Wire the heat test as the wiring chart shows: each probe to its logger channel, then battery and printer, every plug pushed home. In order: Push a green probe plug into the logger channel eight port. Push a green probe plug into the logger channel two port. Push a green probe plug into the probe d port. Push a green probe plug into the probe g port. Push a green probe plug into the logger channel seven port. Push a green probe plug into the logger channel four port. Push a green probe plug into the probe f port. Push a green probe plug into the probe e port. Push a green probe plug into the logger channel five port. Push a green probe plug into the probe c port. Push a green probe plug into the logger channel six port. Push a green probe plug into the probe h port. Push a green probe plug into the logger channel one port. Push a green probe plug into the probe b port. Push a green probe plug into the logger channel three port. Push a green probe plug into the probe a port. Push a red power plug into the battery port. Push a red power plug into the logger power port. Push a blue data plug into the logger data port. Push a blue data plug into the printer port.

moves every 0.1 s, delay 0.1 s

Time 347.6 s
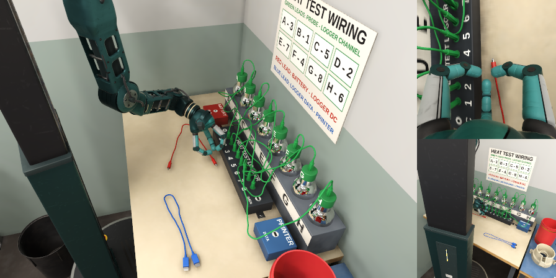C541 R510690450542579456421556525020t500481636i516509636m484509636e441619434

hold
hold
R498504500
R496508500
R496510500
R496510500
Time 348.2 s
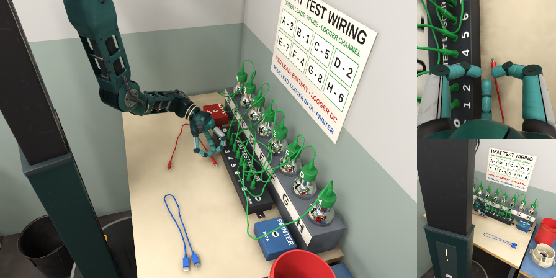C541 R509693450542579456421556524020t500481636i516509636m484509636e441618435

R497510500
R498509500
R497505500
R494502500
R487501499
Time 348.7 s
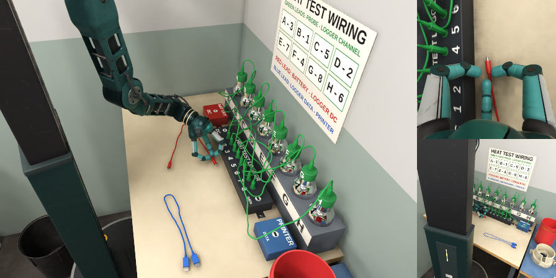C541 R508697450542579456421556524020t500481636i516509636m484509636e442618437

R481500499
R479500499
R479500499
R479500499
R479501498
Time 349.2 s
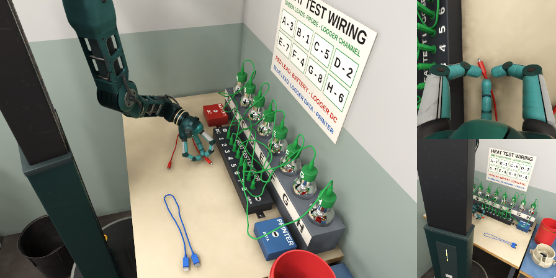C541 R496697449543579456421556524020t500481636i516509636m484509636e438619432

R479501499
R478500499
R478500499
R481499499
R490493499
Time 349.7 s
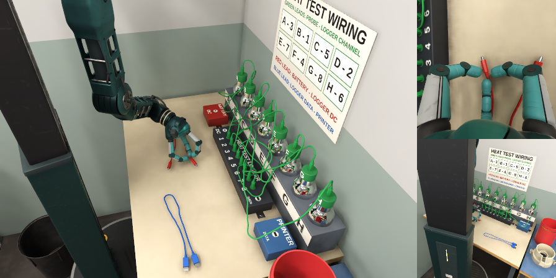C541 R485696449543579456421556524020t500481636i516509636m484509636e437619428

R498485500499500501500
R500481502496497504500
R498482502492494507500
R495484503488491511500
R494487504484488515500
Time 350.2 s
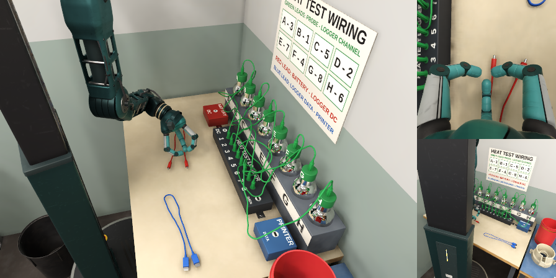C541 R483688449538578451414550512020t500481636i516509636m484509636e436619423

R494489505482485519500
R495489507482483522500
R498490506487483526500
R501493505492484529500
R503498502495482529500
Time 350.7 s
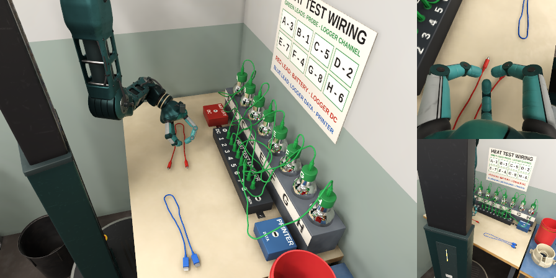C541 R481683452524576439403513478020t500481636i516509636m484509636e435619422

R505502499497479526500
R505507495500480521500
R504511493501483517500
R503516493502489512500
R501519494502494506500
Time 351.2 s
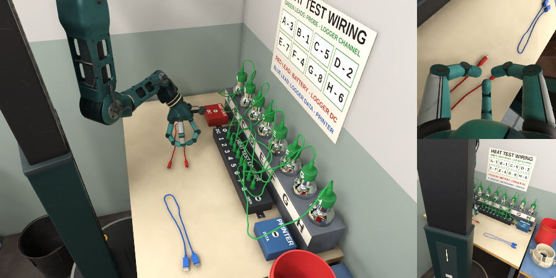C541 R483686450511581442419474448020t500481636i516509636m484509636e431618418

R500513496501497502500
hold
hold
R500500500
R501501499
R502505496
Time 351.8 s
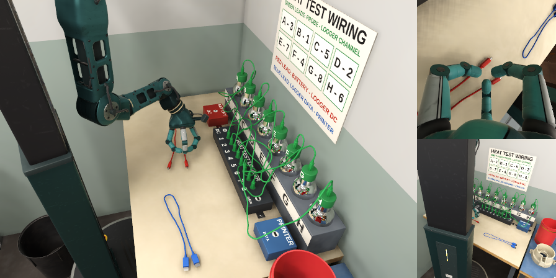C541 R483691449510582444422472445020t500481636i516509636m484509636e431618418

R502509493
R502511491
R503511491
R502511495
R500511498
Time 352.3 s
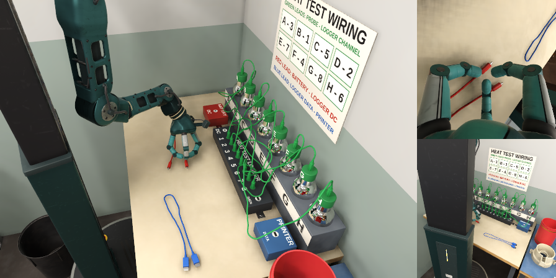C541 R484696445510582444422472445020t500481636i516509636m484509636e430618418

R500510500
R500507501
R500503501
hold
hold
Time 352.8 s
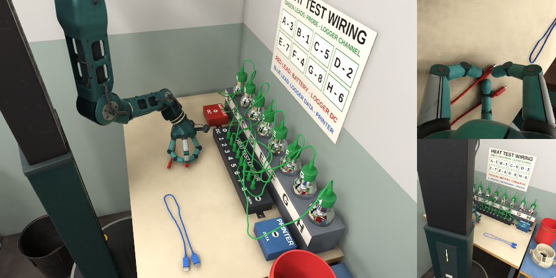C541 R484699445510582444422472445019t500482636i516509636m485508636e430618419

Rt500505500i496498500m503498501
hold
Ri496498500
Rt500504500i496497500m504498500
Rt500504500i496497500m504498500
